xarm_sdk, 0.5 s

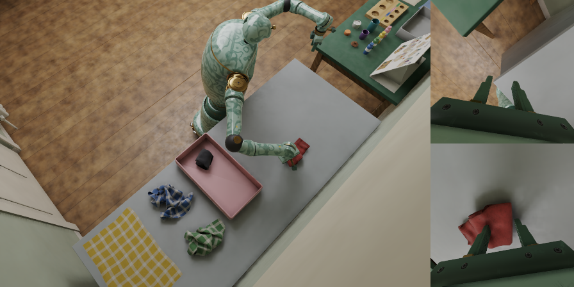R 472 -462 821, 25 21 -94, -72 -61 -33, 52. L 536 305 930, -1 0 -100, 7 -100 0, 42. Base. Camera 156 -1112 2322, -8 40 -91, 98 19 0
right.set_servo_cartesian([472.1, -461.6, 821.0, -160.7, 0.0, -50.0])
right.set_gripper_position(402)
left.set_servo_cartesian([536.1, 304.9, 929.7, 179.8, 0.3, 4.1])
left.set_gripper_position(328)
base.move(0.0, 0.0, 0.0)

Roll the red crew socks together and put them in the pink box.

right.set_servo_cartesian([475.1, -459.6, 813.9, -158.6, 0.1, -50.0])
right.set_gripper_position(316)
left.set_servo_cartesian([536.2, 305.0, 929.6, 179.8, 0.4, 4.0])
